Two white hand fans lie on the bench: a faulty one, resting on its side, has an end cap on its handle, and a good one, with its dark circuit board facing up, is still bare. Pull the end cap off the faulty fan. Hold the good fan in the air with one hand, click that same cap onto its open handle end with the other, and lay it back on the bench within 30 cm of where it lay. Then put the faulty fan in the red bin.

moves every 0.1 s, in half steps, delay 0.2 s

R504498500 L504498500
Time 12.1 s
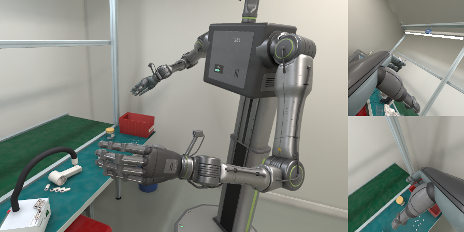C520 R440592605435564460463519591114t518487647i525624648m505625649r485625645l467623622e533541669 L469569373406499533530542586114t518513647i525376648m505376649r485375645l467377622e602604408

hold
Ri501500500r500488501l500497501
Ri502500500m502500500r500451492l502474508
Ri503500500r502430465l507437495
Rm502500500r503439437l509427462
R502496498r503471444l505453445
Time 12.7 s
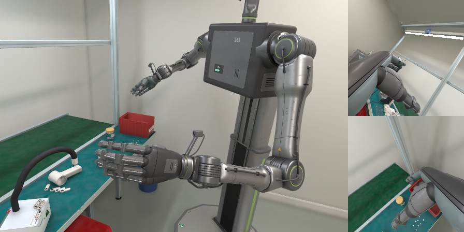C520 R440592605435565460463519591114t518487647i526624649m506625649r485593643l468608628e533541669 L469569373406499533530542586114t518513647i525376648m505376649r485375645l467377622e602604408

Rm501500500r501494468l502486454
Rl500500483
Rl501500494
Rr500500499l501500498
Li501500500r500513501l500503501
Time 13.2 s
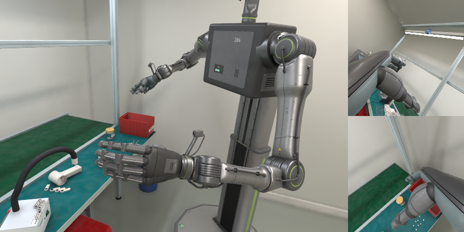C520 R440592605435565460463519591114t518487647i528624648m507625649r488548579l474546574e533541669 L469569373406499533530542586114t518513647i525376648m505376649r485375645l467377622e602604408

Rl500501499 Li502500500m501500500r500549492l502526508
Li503500500m502500500r502570465l507563495
Rl500500499 Lm503500500r503561437l509573462
Lm502500500r503529444l505547445
Ll502514454
Ll500500483
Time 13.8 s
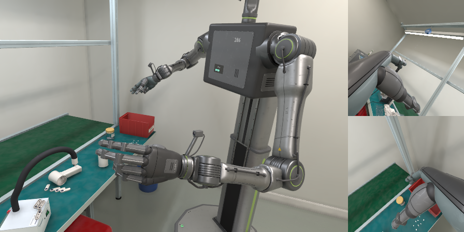C520 R440592605435565460463519591114t518487647i528624648m508625649r488548579l474547571e533541669 L469569373406499533530542586114t518513647i528376648m507376649r487446611l473440618e602604408

Ri500499500 Li500501500r500500497l501500494
R494500492500498502500t500504501i500494501m500496500 L496498504496500500500t500497501i500506501m500504500l501500497
R479506483502494502500t500507501i500491501m500493500 L487496515488500499500t500493501i500509501m500507500
R460512466502490504500t500510501i500489500m500490500 L475494527478500497500t500490501i500511500m500510500
R446516451502486506500t500506500i500496500m500490500 L466492540470502495500t500489500i500511500m500511500
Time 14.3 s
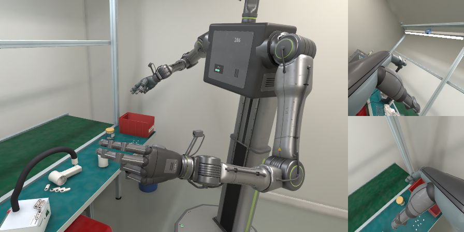C520 R439592605435564460463519591114t518488647i528622649m508624649r488548579l474546571e533541669 L469569373406499533530542586114t518513647i528378649m508376649r488452579l475454572e602604408

R431520433502482506500t500504500i500497500m500495500 L456490550462502496500t500489500i500510500m500511500
R422520416502478508500m500499500 L451488558456502496500t500489500i500510500m500511500
R417518400504474508500t500510501i500493500m500496500r500500499l501500499 L449482562452502498500t500489500i500511500m500511500
R415516388504472508500t500502500i500499500m500498500r501500500l501500500 L449480566450502500500t500489500i500511500m500511500
R414516382506472508500t500505500i500499500m500497500r500500499 L451476566448502502500t500489500i500511500m500511500
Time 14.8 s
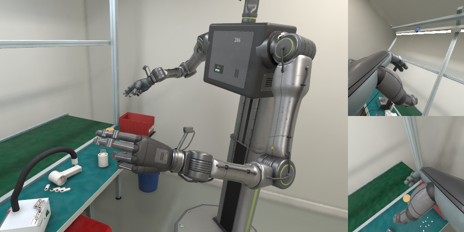C520 R428596595437563455454516587097t518498648i528612649m507613649r488548579l474546571e530560660 L461568380406508533532558575084t518496648i528395649m507393649r488452578l475454571e594604412

R414516378508474508500t500498499i500502500m500501500r500500501 L451476566448502502500t500490500i500505500m500511500
R414518378510478508500 L451474566448502502500t500491500i500505500m500505500
R416520378512480505500 L451474564450504504500t500498500i500503500m500505500
R416524378514482503500 L451476562450504504500t500497500
R418528376516484501500 L451478560450506504500t500497499i500502499m500503499
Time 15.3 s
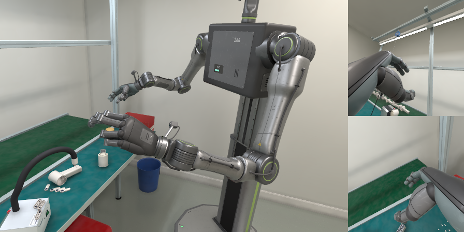C520 R411600573443563447438510578091t518502648i528610649m507611649r488548579l475546571e520584637 L451565393406519529532580551054t518480648i528408649m507409649r488452578l475454571e583604418

R420532376518486499500 L451480558448506502500t501487498i500507499m500507498r500499497l500499497
R422534374520486497500 L451482556448506502500t499500500i500501500m500501500r500500501l500499500
R426534373520488495500 L451486554448506502500t500502501i500498501m500498501r500500501
R428534371522488493500 L451488554448506504500m500496501l500500502
R432532373522490491500 L450488552448506504500t500502500i500498500
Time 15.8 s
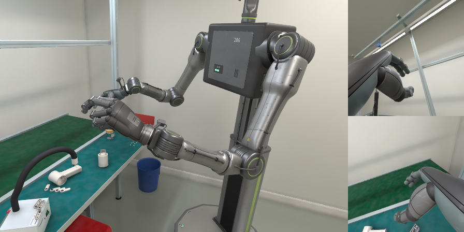C520 R394606549449568448430502571092t518501648i528610649m507611649r488548579l475546571e507598606 L440561405406526524531593519038t519471647i528415649m507415648r488452577l474453569e572602421

R432532373524490491500 L452492552448504506500
R434532373524492489500 L452492548448504508500
R436532371526492489500 L452496548450502508500
R440528367527492489500 L454496546450502510500
R448524364527490489500 L456498546451500512500
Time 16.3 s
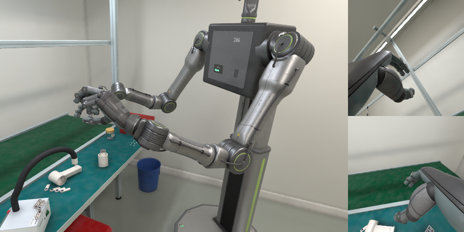C520 R380614524457578455425496566092t518501648i528610649m507611649r488548579l475546571e494599576 L430560415406530516528595484048t518477648i528411649m507411649r488452579l474453571e561598424

R458516366527488489500 L458496544455500514500
R472508373527488489500 L462494540457500514500
R483502385526488491500 L468492538463500514500
R491498396524488493500 L474492535467500514500
R498496410520488495500 L477492531473500511500
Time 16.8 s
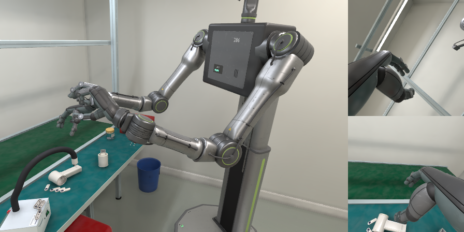C520 R370619501466587466420492560092t518501648i528610649m507611649r488548579l475546571e482589548 L421560423404526507521588457048t518477648i528411649m507411649r488452579l474453571e552595428

R503494426518488495500 L483492527476500511500
R503494446 L487494521482500507500
R505494470508494498500 L495494512490500504500
hold
hold
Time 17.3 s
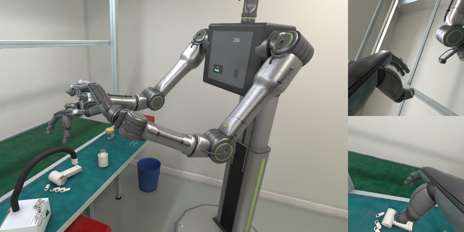C520 R369620482473594477415488551092t518501648i528610649m507611649r488548579l475546571e477580532 L415558429402519502514578438048t518477648i528411649m507411649r488452579l474453571e547592431

hold
hold
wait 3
R504494502 L506496500
hold
hold
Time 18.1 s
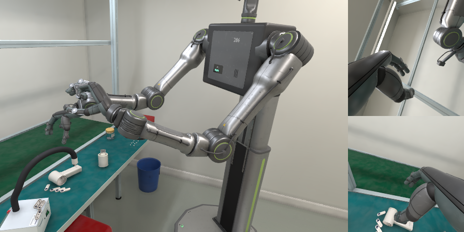C520 R369619480474594478414488549092t518501648i528610649m507611649r488548579l475546571e476579531 L414558430402518502513577437048t518477648i528411649m507411649r488452579l474453571e547592431

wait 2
L504498502
R502504500e494500494 L504506502e496504496
R502516500e494512494 L504518502e496516496
R502534500e494530496 L502534502e494532494
R502550500e496544496 L502550500e496546494
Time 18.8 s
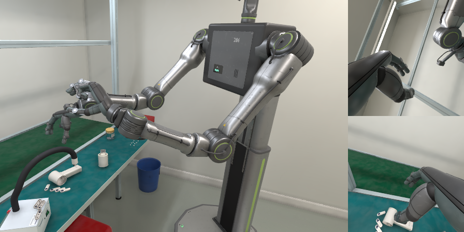C520 R369619480474594478414488549092t518501648i528610649m507611649r488548579l475546571e477580531 L415558430402518502513577437048t518477648i528411649m507411649r488452579l474453571e547592431

R502564500e496552496 L502564500e496554496
R502566502e496554496 L502566500e498556496
R504566502e496552496 L504566500e498556496
R504556502e496550496 L504556502e496554496
R504554500e496550496 L504554502e496552496
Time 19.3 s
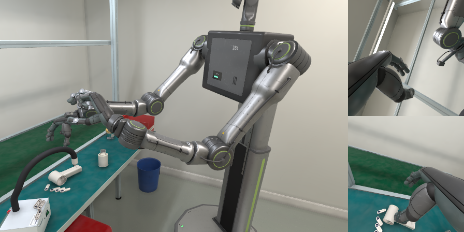C520 R369629480474594478414488549092t518501648i528610649m507611649r488548579l475546571e476588531 L414568430402518502513577437048t518477648i528411649m507411649r488452579l474453571e547601431

R502552500e494550494 L504552502e494552496
R502554500e494550496 L502554500e494552494
R502552500e494550496 L502552500e494552494
R502552502e494550496 L502554500e494552494
R502552502e494550496 L504552502e496552496
